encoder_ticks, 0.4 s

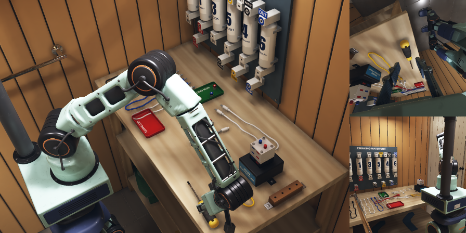R joints 34 48 -27 100 42 69 -169, 342 -270 946, 6 50 -86, -100 10 -1, 54. Torso joints 444. Base. Camera -28 -877 2037, 30 64 -70, 86 -50 -9
2432,2593,1737,3189,2521,2836,126,54,444,0,0,2048

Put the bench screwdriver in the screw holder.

2527,2632,1863,3184,2473,2745,147,54,445,0,0,2048
